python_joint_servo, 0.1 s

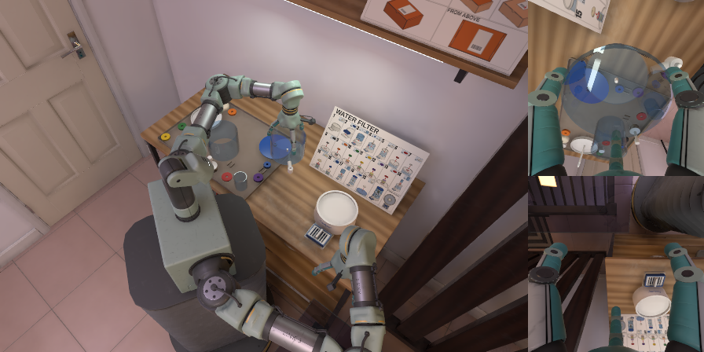R joints 99 54 -84 122 -120 122 117, 403 -249 238, 0 0 -100, 0 100 0, 142, tips 0 -82 147, 71 41 147, -71 41 147. L joints 97 59 -86 101 -128 123 -98, 480 356 219, 0 1 -100, -13 -99 -1, 142, tips 0 82 146, 69 -39 147, -70 -40 147. Torso joints 342. Base. Camera 68 -513 1268, 19 56 -81, 94 -35 -2
right.servo_j([1.736, 0.944, -1.464, 2.134, -2.098, 2.134, 2.046])
right.gripper.move(0.142)
right.move_thumb(0.000, -0.082, 0.147)
right.move_index(0.071, 0.041, 0.147)
right.move_middle(-0.071, 0.041, 0.147)
left.servo_j([1.686, 1.034, -1.501, 1.758, -2.231, 2.139, -1.707])
left.gripper.move(0.142)
left.move_thumb(0.000, 0.082, 0.146)
left.move_index(0.069, -0.039, 0.147)
left.move_middle(-0.070, -0.040, 0.147)
torso.move(0.342)
base.move(0.000, 0.000, 0.000)

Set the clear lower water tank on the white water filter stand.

right.servo_j([1.735, 0.945, -1.463, 2.135, -2.098, 2.133, 2.046])
left.servo_j([1.669, 0.869, -1.497, 1.729, -2.206, 2.106, -1.727])
left.gripper.move(0.130)
left.move_thumb(0.000, 0.065, 0.151)
left.move_index(0.044, -0.025, 0.152)
left.move_middle(-0.048, -0.027, 0.153)
